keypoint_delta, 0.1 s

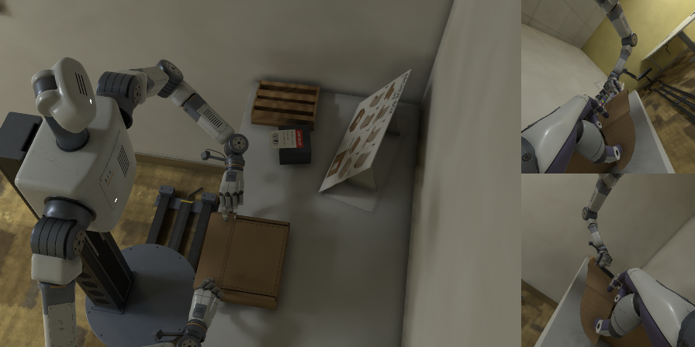R -197 1718 642, 24 77 60, 13 -64 76, 37, tips 15 11 124, 15 82 126, 6 44 74, -10 40 66, -21 39 59. L -150 1719 910, 2 76 -65, 14 64 76, 37, tips 15 -11 124, 15 -83 125, 7 -44 75, -10 -40 66, -21 -40 59. Camera 1793, -2 85 52, 100 3 0

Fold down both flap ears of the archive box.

R497516498509481529507476513t499500500i500500500m500500499r500500500l501500500 L499515503499489476500471480t501500500m500500500r500500500l500500500
